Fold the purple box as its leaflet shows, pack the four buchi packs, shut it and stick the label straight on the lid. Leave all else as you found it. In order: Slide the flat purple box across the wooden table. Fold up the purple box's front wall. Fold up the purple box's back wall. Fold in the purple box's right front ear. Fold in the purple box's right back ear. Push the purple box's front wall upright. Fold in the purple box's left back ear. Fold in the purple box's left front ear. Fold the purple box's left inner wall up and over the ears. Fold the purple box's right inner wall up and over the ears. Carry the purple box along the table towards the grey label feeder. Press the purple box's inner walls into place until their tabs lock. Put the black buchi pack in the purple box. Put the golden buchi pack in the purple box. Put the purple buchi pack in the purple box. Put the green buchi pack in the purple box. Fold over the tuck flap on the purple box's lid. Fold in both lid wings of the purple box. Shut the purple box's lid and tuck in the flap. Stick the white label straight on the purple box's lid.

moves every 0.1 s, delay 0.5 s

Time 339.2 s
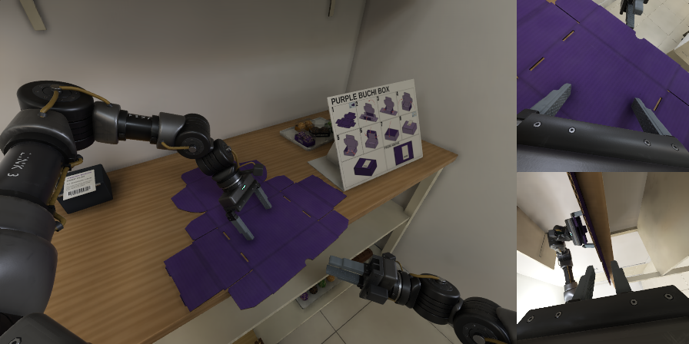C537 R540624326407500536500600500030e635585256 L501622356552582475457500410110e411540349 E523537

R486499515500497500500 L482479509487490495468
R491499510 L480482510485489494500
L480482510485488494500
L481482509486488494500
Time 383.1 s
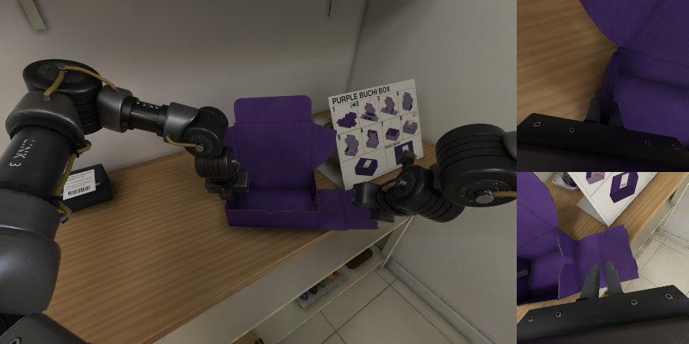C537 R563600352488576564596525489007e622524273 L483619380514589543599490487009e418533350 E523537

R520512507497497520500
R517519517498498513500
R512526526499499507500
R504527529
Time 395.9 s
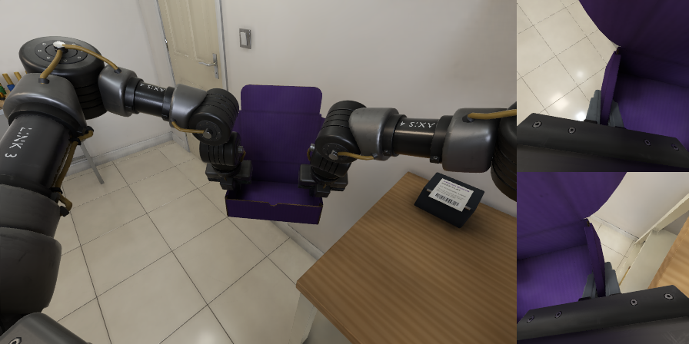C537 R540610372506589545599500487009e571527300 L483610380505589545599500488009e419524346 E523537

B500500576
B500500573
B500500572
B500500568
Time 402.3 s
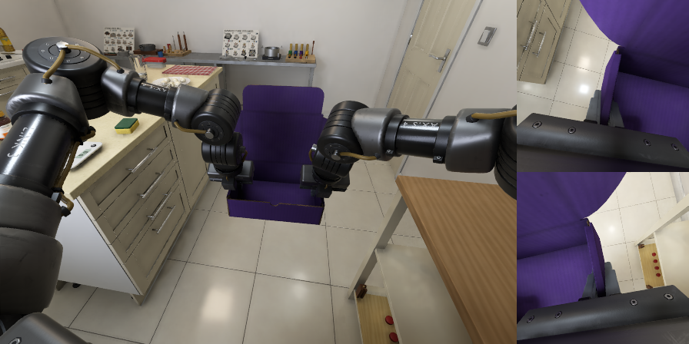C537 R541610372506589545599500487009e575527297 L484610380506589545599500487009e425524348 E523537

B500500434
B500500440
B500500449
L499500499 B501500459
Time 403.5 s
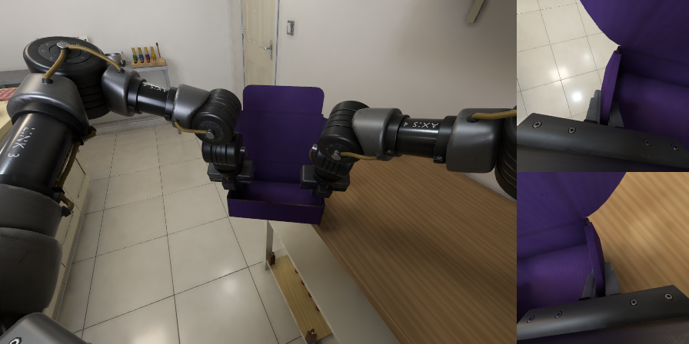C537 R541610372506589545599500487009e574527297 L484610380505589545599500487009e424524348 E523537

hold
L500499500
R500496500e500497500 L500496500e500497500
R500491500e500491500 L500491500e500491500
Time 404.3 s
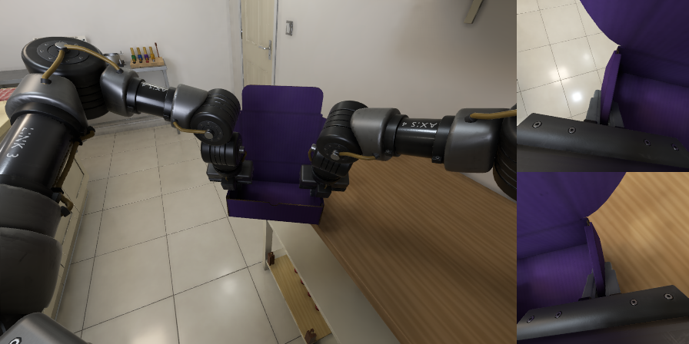C537 R540610372506589545599500487009e574527298 L484610380506589545599500487009e424524349 E523537

R500476500e500477499 L500475500e500477499
R500477500e500478500 L500477500e500478500
R500479500e500479500 L500478499e500479500
R500478500e500478500 L500478499e500478500
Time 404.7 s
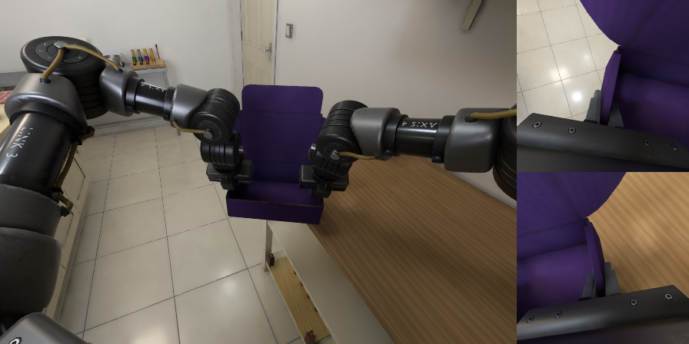C537 R540609372506589545599500487009e574525297 L483609380506589545599500487009e424523348 E523537

R500478499e500478500 L500478500e500478500
R500478499e499478500 L500478500e500478500
R500478500e500478500 L500478500e500478500
R500477500e500477500 L500477500e501478500
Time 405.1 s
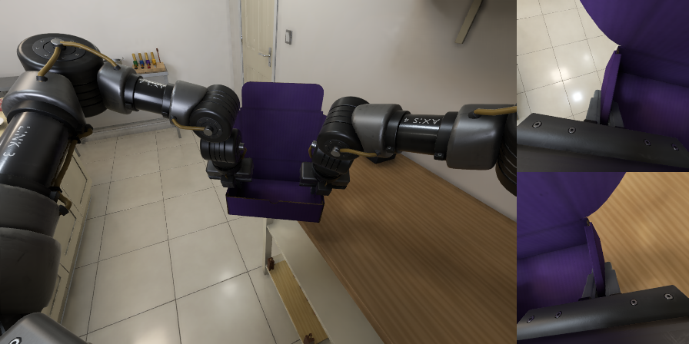C537 R540608372506589545599500487009e574525297 L483608380506589545599500487009e424522348 E523537

R500478500e500477500 L501477499e501478500
R500477499e500477500 L500477499e501477500
R500477499e500477500 L500477499e500477500
R500477500e499477500 L500477500e500477500
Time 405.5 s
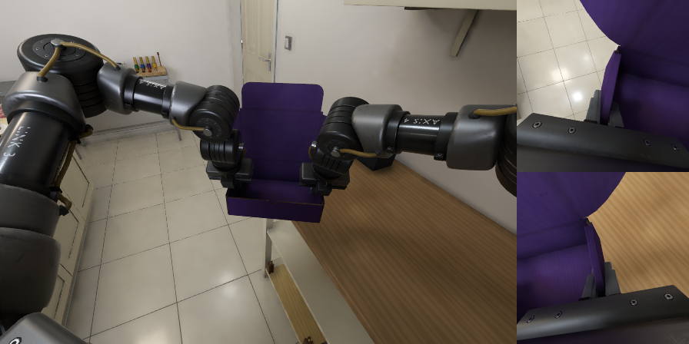C537 R540608372506589545599500487009e574525297 L483608380506589545599500487009e424522348 E523537

R500479500e499479500 L500479500e501479500
R500483500e500482501 L500482500e501482501
R500488500e500486501 L500488500e501486501
L501494500
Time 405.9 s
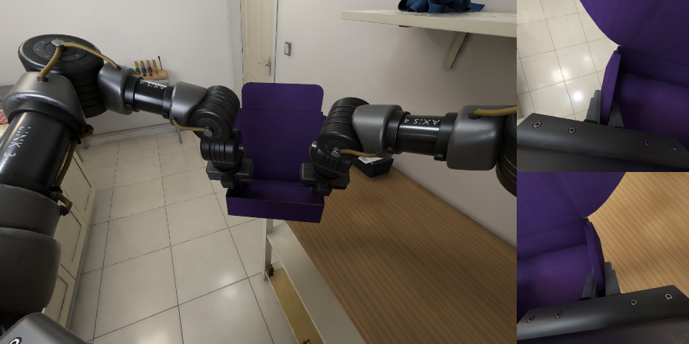C537 R540608372506589545599500487009e575526297 L484608380506589545599500487009e424523348 E523537

hold
R500499500
hold
hold
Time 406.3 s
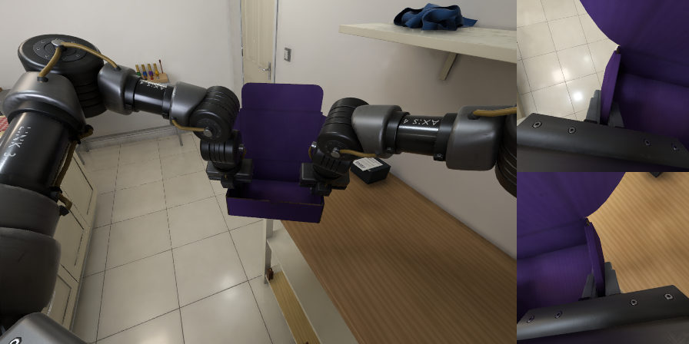C537 R540609372506589545599500487009e575526298 L483609380506589545599500487009e424523349 E523537

R500499499 E499500
E487503
E460508
E426514
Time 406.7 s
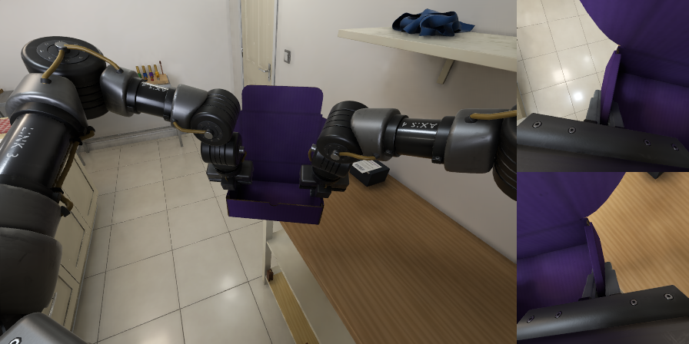C537 R540610372506589545599500487009e575527297 L484610380506589545599500487009e424524348 E523537

E396519
E378522
E376523
E390520
E419515
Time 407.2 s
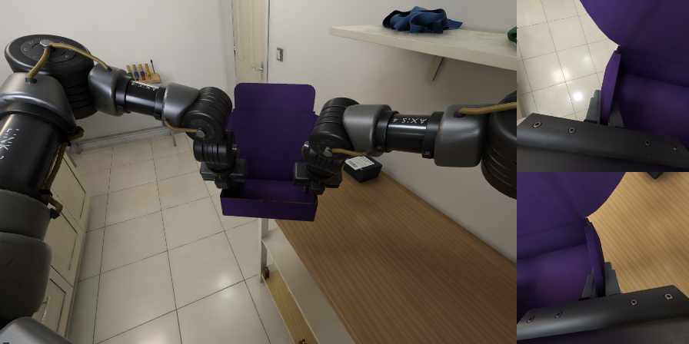C538 R527609376502589545600500497009e568527305 L470609378502589545600500496009e413524341 E518538

hold
hold
hold
hold
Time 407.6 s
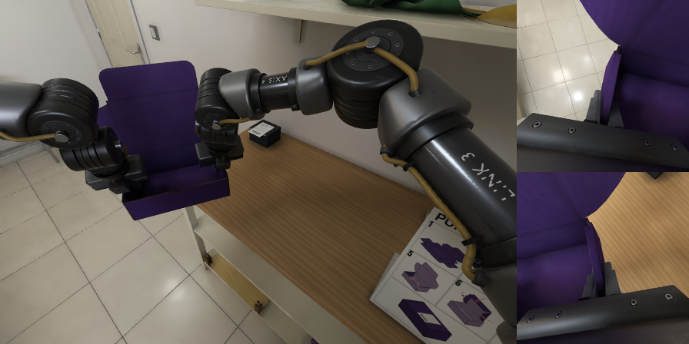C543 R461607375482589542592500540009e529525328 L409608352482589541592500540009e374522295 E492543

hold
hold
hold
B503500499
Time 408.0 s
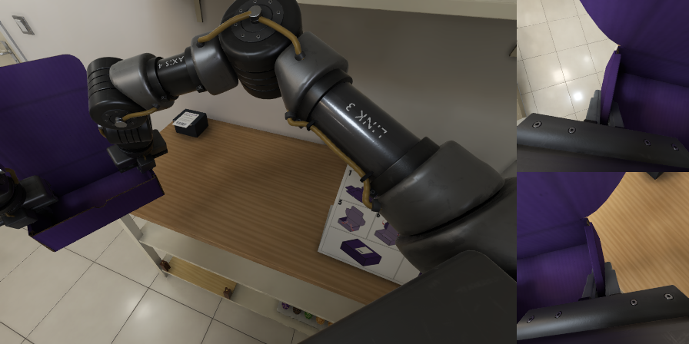C546 R423607360471589535577500564009e501524334 L378607323471589535577500564009e361521259 E476546

B513500498
B527500496
L499502504 B537500494
B537500494
B527500495
hold
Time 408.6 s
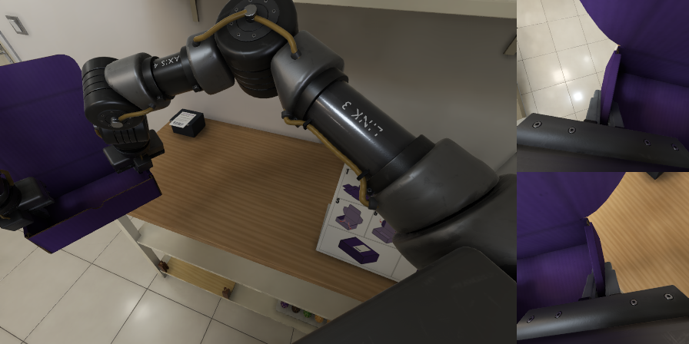C545 R422606360471589535577500564009e500524336 L378606323471589535577500564009e360521260 E476546

hold
hold
hold
hold
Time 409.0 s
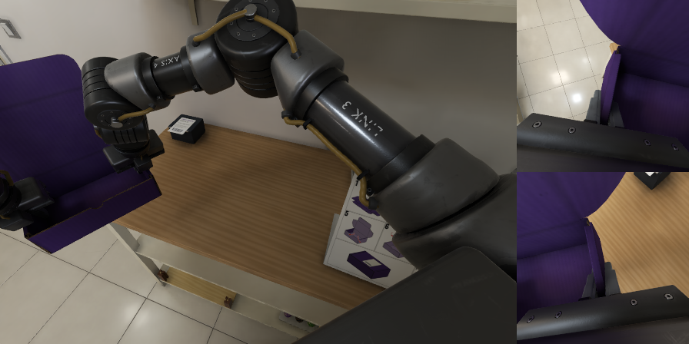C546 R423607359471589534577500564009e501524332 L378607322471590534577500564009e361521257 E476546

hold
hold
hold
hold
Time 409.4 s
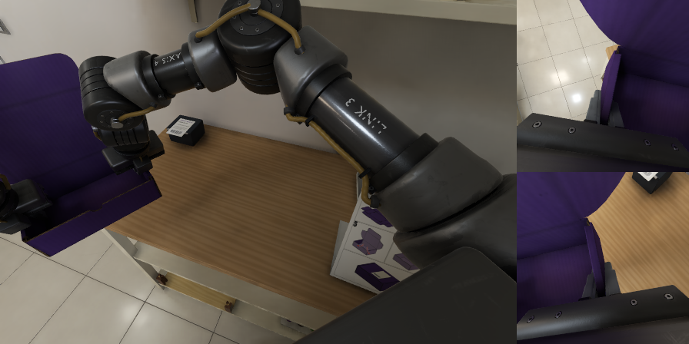C546 R424607356471589535577500564009e504522328 L380607319471589534577500564009e363520251 E476546

hold
R507496494501501500500 L505497496501501500500
R522505503501507500500 L513505514501507501500
R537516513500513500500 L522515535501513501500
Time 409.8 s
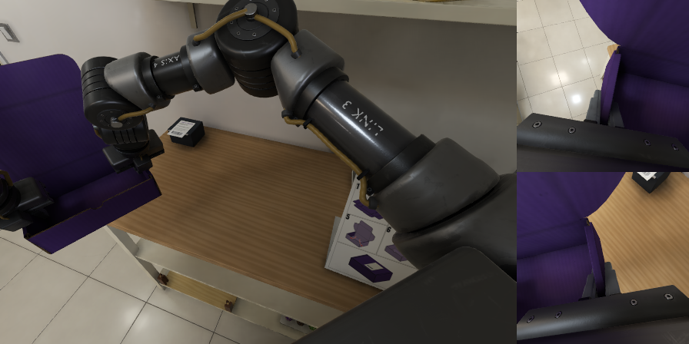C545 R422606360471589535577500564009e500524335 L378606323471589535577500564009e360521259 E476546

R544522518500516500500 L527521545500516501500
R545523515499516500500 L530523543500516500500
R544523508500515500500 L531523536501515500500
R542524504500515500500 L530524532502515500500e518518526
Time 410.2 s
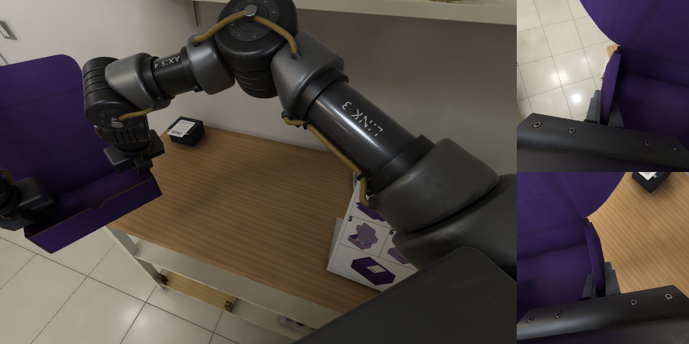C545 R423606360472589536578500563009e502524336 L379607325472589536578500562009e361522262 E476546

R539526505500515500500 L529526533501514500500
R537528507500514500500e513515510 L529528535501514500500
R536530508499514500500e512515509 L529530535501514500500
R534530507499513500500 L529529533501513500500
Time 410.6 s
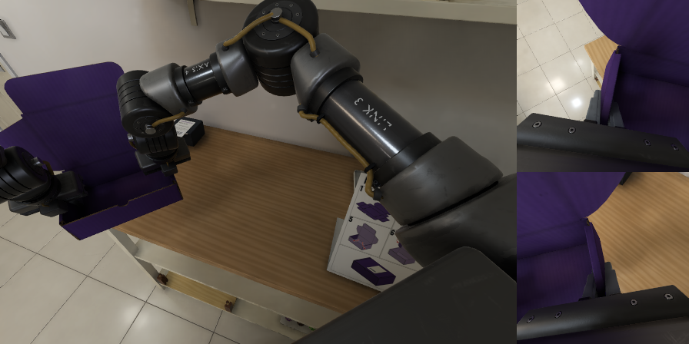C546 R442616365480589541590500543009e512528341 L390616340480589540590500543009e368530271 E476546

R533529505500513500500 L529528531501513500500
R532528503500513500500 L529528530501513501500
R530528504500512500500 L529528529501512500500
R528528504499511500500 L528528528501511500500
